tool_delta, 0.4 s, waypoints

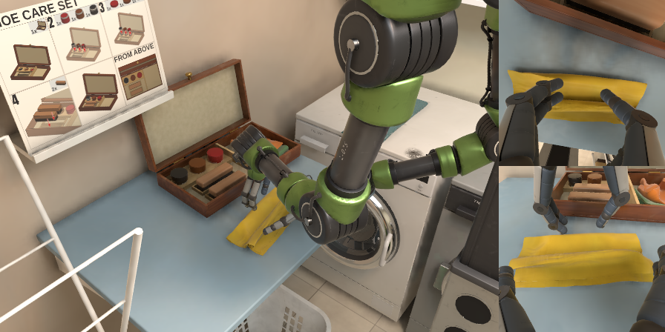R 84 878 1011, -69 56 46, 52 -5 85, 126, tips 0 -102 127, 12 102 129, -12 102 129. L 19 873 1055, -8 100 4, 53 1 85, 55, tips 0 37 147, 12 -36 148, -12 -35 148. Base. Camera 1815, 0 59 81, 100 1 0

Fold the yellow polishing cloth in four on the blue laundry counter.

R500500500t500499499i500500500m500500500 L500500500500500500571t500566480i500434481m500434481 B500500500
